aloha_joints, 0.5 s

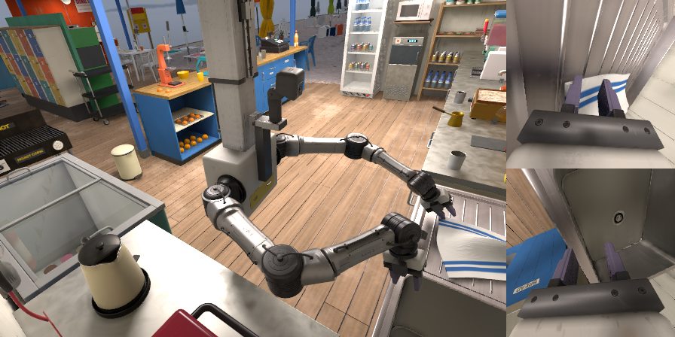R joints 92 31 -82 80 75 -90 -31, 663 -190 1006, 29 -6 -96, 94 -18 30, 45. L joints 88 33 -96 65 54 -53 -39, 782 285 926, 70 13 -71, 71 2 70, 29. Torso joints 246. Base. Camera 574 -806 1712, -46 71 -53, 86 51 -7
[1.531, 0.574, -1.670, 1.143, 0.944, -0.925, -0.673, 0.31, 1.604, 0.543, -1.434, 1.395, 1.314, -1.575, -0.546, 0.48, 0.246, 0.000, 0.000, 0.000]

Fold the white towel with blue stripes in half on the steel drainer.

[1.525, 0.699, -1.674, 1.314, 0.860, -0.960, -0.567, 0.32, 1.604, 0.544, -1.434, 1.400, 1.314, -1.576, -0.544, 0.48, 0.245, 0.000, 0.000, 0.000]
